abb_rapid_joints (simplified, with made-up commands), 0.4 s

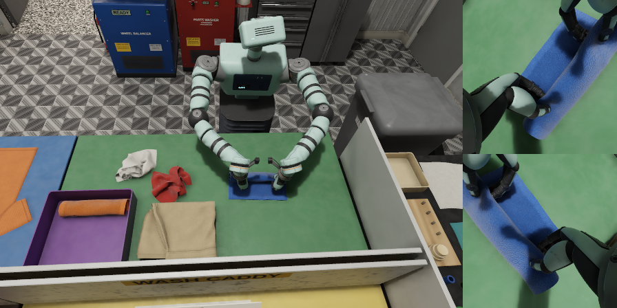R joints 93 28 -67 52 123 -108 70, 593 -53 842, -66 1 -75, 74 15 -65, 12, tips 13 27 104, 18 52 105, 3 52 105. L joints 100 36 -87 58 135 -95 61, 593 96 842, -66 1 -75, -74 16 65, 12, tips 12 -27 105, 18 -51 105, 4 -52 105. Torso joints 162. Base. Camera 1237 -173 1953, -58 5 -81, 2 100 5
T_ROB_R: MoveAbsJ [93.4,27.8,-66.7,51.8,123.2,-108.0,70.3], v10, fine, tool0;
T_ROB_R: g_MoveTo 11.9;
T_ROB_R: Set_thumb [12.5,27.5,104.1];
T_ROB_R: Set_index [17.9,51.7,105.2];
T_ROB_R: Set_middle [3.4,52.2,105.0];
T_ROB_L: MoveAbsJ [100.5,36.5,-87.1,57.5,135.0,-94.9,61.0], v10, fine, tool0;
T_ROB_L: g_MoveTo 11.9;
T_ROB_L: Set_thumb [12.4,-27.3,104.7];
T_ROB_L: Set_index [17.8,-51.4,105.3];
T_ROB_L: Set_middle [3.9,-52.2,104.9];
Set_torso [161.5];
Set_base [0.0,0.0,0.0];

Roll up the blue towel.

T_ROB_R: MoveAbsJ [93.5,27.0,-66.7,50.1,123.3,-108.2,69.5], v20, fine, tool0;
T_ROB_R: g_MoveTo 10.2;
T_ROB_R: Set_thumb [12.4,28.5,103.8];
T_ROB_R: Set_index [17.9,51.0,105.0];
T_ROB_R: Set_middle [3.4,51.7,104.8];
T_ROB_L: MoveAbsJ [100.3,35.5,-87.0,55.3,135.4,-95.7,60.1], v30, fine, tool0;
T_ROB_L: g_MoveTo 9.6;
T_ROB_L: Set_thumb [12.5,-29.5,104.1];
T_ROB_L: Set_index [17.8,-50.8,105.2];
T_ROB_L: Set_middle [4.0,-51.5,104.7];
